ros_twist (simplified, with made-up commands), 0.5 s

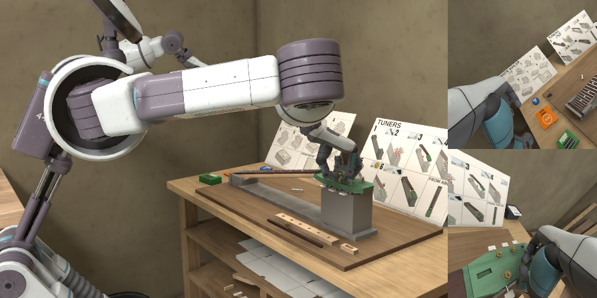R 716 -211 170, 5 -3 -100, 75 -66 6, 0, tips 25 44 133, 27 72 136, 9 55 79. L 561 517 352, 0 0 -100, -100 0 0, 42, tips 22 -16 147, 21 -101 148, 9 -55 93. Base. Camera -19 -1274 566, 33 92 -23, 94 -35 -4

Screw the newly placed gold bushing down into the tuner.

right_twist: {linear: {x: -0.001, y: 0.001, z: 0.000}, angular: {x: 0.00, y: -0.01, z: -0.27}}
right_gripper: {position: 0.001}
right_thumb: {thumb_x: 0.000, thumb_y: -0.017, thumb_z: 0.006}
right_index: {index_x: -0.003, index_y: 0.020, index_z: 0.007}
right_middle: {middle_x: 0.000, middle_y: -0.001, middle_z: 0.004}
left_twist: {linear: {x: 0.000, y: 0.000, z: 0.000}, angular: {x: 0.00, y: 0.00, z: 0.00}}
left_gripper: {position: 0.042}
left_thumb: {thumb_x: 0.000, thumb_y: 0.000, thumb_z: 0.000}
left_index: {index_x: 0.000, index_y: 0.000, index_z: 0.000}
left_middle: {middle_x: 0.000, middle_y: 0.000, middle_z: 0.000}
cmd_vel: {linear: {x: 0.000, y: 0.000}, angular: {z: 0.000}}
